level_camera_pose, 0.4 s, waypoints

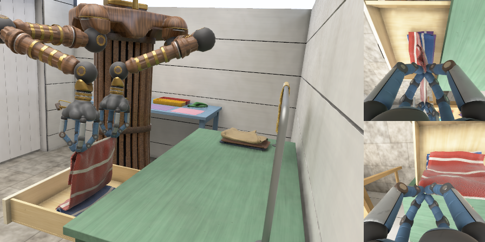R -363 360 1020, -6 99 -16, 90 12 42, 8, tips 0 -14 176, 14 0 176, -2 14 175, -9 0 174. L -287 360 1233, -6 99 -16, 90 12 42, 11, tips 0 18 176, 13 -2 174, 1 -13 176, -11 2 174. Base. Camera 1343, 2 22 98, 100 -7 0
R409590505494599484590512542008t500500500i500500500m500500500r500500500 L428590558494599484590512542011t500500500i500500500m500500500r500500500 B500500500

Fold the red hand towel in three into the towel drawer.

R414596503494599484590512542000t500503498i492501496m501493496r505500497 L433595557494598484590512542000t500495497i495503498m499508495r505498497
